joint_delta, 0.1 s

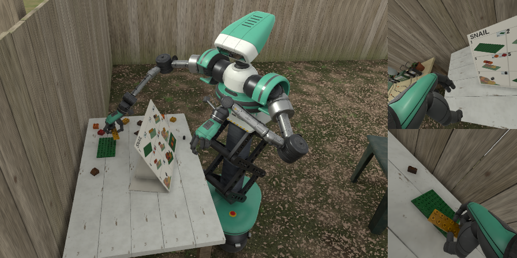R joints 81 66 -93 88 52 -45 57, 591 -393 59, 0 1 -100, 96 -28 0, 16, tips 17 25 107, 17 67 108, 6 45 63, -10 42 57, -22 42 51. L joints 57 56 -35 131 52 -98 53, 462 192 265, 0 0 -100, -100 0 0, 53, tips 15 -13 124, 24 -81 126, 6 -81 125, -10 -40 66, -21 -39 60. Torso joints 231. Base. Camera 1129 893 1001, -55 -63 -55, -77 63 5

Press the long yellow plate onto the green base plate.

R489393515395459450591485t500508497i501490496m500500501r500500500l501499501 L500500500500501500500499t500500500i500500500m500500500r500500500l500500500 B500500500
